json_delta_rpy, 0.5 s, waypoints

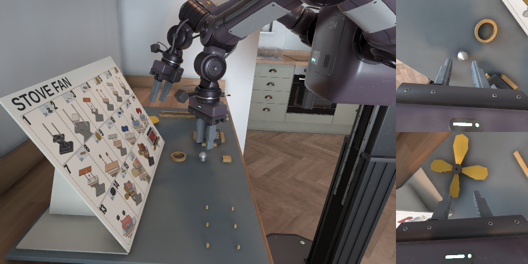R 637 -42 132, 34 6 -94, -49 -84 -23, 42. L 476 149 70, 1 0 -100, 59 -81 0, 36. Base. Camera 499 789 381, 0 -91 -40, -100 -2 5

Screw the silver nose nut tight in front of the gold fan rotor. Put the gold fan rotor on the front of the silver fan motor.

{"right": {"position": {"x": 59.0, "y": -0.6, "z": -45.8}, "rotation": {"roll": -15.8, "pitch": -5.2, "yaw": 35.1}}, "left": {"position": {"x": 0.3, "y": 0.1, "z": -0.1}}, "base": {"forward": -0.2, "left": 0.1, "turn_left": 0.0}}
